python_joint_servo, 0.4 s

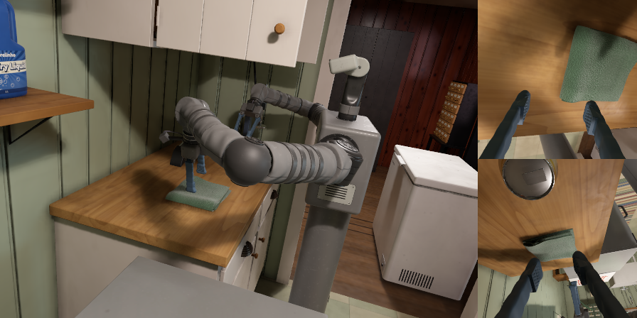R joints 80 83 -67 117 -78 86 106, 423 -274 196, 10 68 -73, -99 14 0, 46. L joints 105 60 -96 114 -95 92 26, 461 202 148, -1 -35 -94, 0 -94 35, 80. Camera 140 1185 579, 18 -93 -32, -96 -23 14
right.servo_j([1.399, 1.450, -1.171, 2.048, -1.367, 1.503, 1.850])
right.gripper.move(0.046)
left.servo_j([1.838, 1.038, -1.682, 1.994, -1.659, 1.603, 0.456])
left.gripper.move(0.080)

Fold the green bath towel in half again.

right.servo_j([1.400, 1.449, -1.171, 2.049, -1.369, 1.505, 1.850])
left.servo_j([1.835, 1.199, -1.670, 1.960, -1.596, 1.659, 0.251])
